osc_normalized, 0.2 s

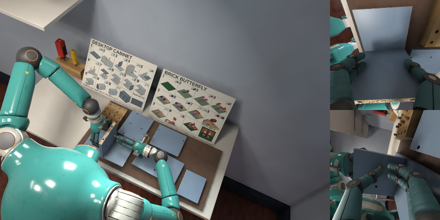R 383 -10 86, 1 100 -6, 26 -6 -96, 11, tips 0 -14 145, 12 14 147, -12 14 146. L 344 54 107, 2 -23 -97, 100 -8 3, 88, tips 0 53 146, 12 -51 147, -12 -52 146. Base. Camera -193 -351 1284, 58 14 -80, 41 -90 13

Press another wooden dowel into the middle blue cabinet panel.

[0.008, -0.098, 0.007, -0.008, -0.017, 0.011, 0.70, 0.000, 0.000, 0.000, 0.000, 0.000, 0.000, 0.000, 0.000, 0.000, -0.001, 0.042, 0.000, 0.000, 0.000, 0.000, -0.40, 0.000, 0.000, 0.000, 0.000, 0.000, 0.000, 0.000, 0.000, 0.000, 0.000, 0.000, 0.000]
